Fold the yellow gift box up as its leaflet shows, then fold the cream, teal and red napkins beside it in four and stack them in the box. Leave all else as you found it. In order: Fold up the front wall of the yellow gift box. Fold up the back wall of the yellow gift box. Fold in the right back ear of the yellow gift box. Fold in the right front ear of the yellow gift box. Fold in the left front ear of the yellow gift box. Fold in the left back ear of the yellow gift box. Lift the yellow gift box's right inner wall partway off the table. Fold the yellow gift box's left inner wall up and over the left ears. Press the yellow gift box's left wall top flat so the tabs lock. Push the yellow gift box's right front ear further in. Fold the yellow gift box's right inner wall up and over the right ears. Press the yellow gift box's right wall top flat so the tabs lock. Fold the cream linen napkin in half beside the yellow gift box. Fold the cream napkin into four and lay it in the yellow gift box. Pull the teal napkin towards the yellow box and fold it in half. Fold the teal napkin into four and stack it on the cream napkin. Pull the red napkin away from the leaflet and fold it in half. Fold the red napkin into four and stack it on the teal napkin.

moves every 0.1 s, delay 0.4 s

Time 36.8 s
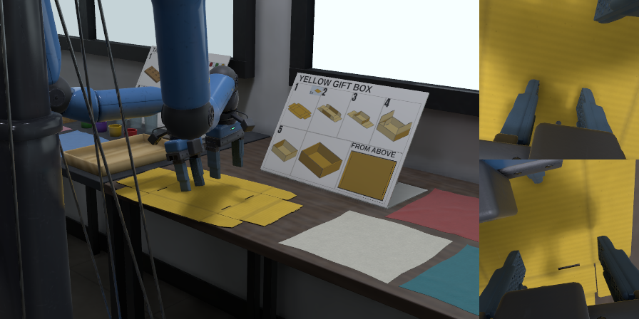C517 R494628631506599508561490579087e477573549 L473642638520597485440500420044e395574603

R483504477503500497500
R483505478503500497500
R482507478
R482511478
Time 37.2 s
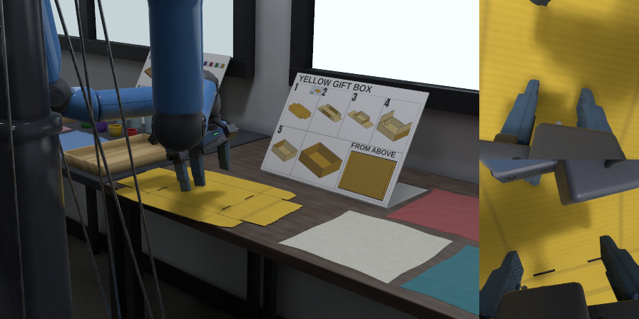C517 R485628620510598514560482578087e474574534 L473642638520597485440500420044e395574603

R485516480
R488521484
R493527491
R498528498
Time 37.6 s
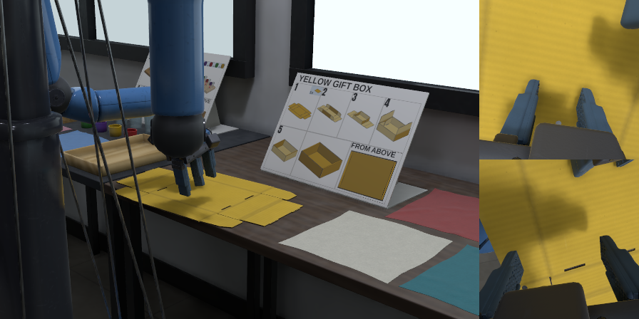C517 R477631610514597518560477577087e475574521 L473642638520597485440500420044e395574603

R500517501
R501506501
hold
hold
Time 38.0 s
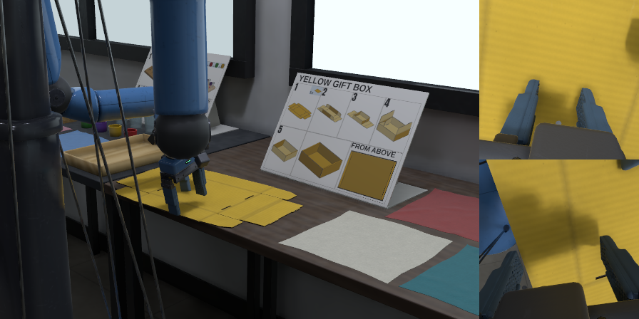C517 R472639604514597518560478577087e477573515 L473642638520597485440500420044e395574603

R500500501500500500497
R500500501500500500496
hold
R501500501500500500497
hold
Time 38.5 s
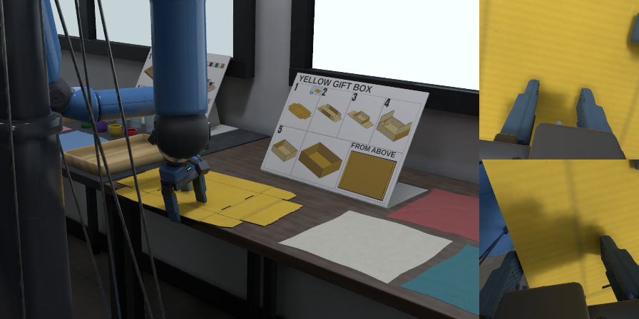C517 R472644604513598518560478577087e477573516 L473642638520597485440500420044e395574603

R501500501500500500497
hold
R501500501500500500497
hold
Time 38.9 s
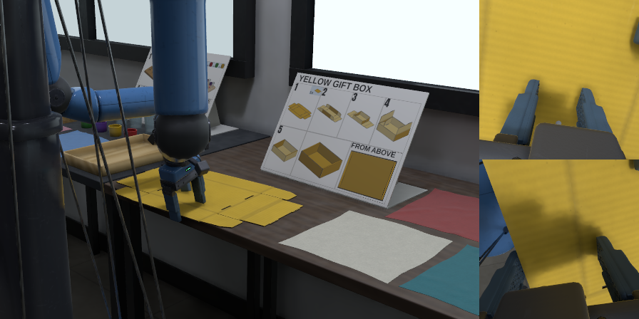C517 R472644604514597518560478577080e477573516 L473642638520597485440500420044e395574603

R501500502500500500497
hold
R501500502500500500497
hold
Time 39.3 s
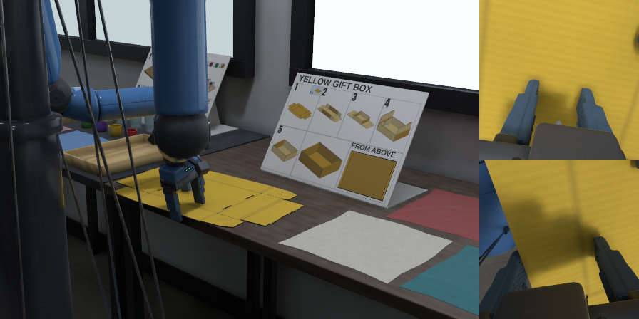C517 R472644603514597518560478577074e477573516 L473642638521597485440500420044e396574603

R501499503501500500497
hold
R501497503
R501495503
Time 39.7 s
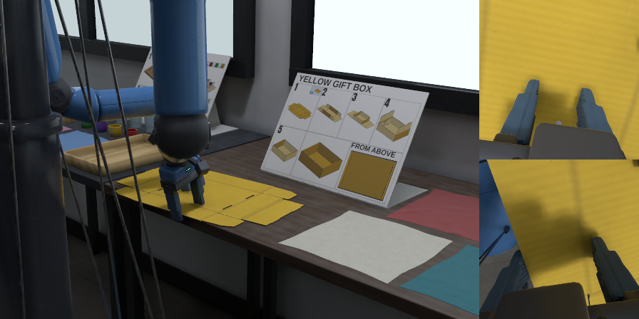C517 R472644603514598517559478577070e477573516 L473642638521597485440500420044e396574603

R501493503
R501493503
hold
R501498503
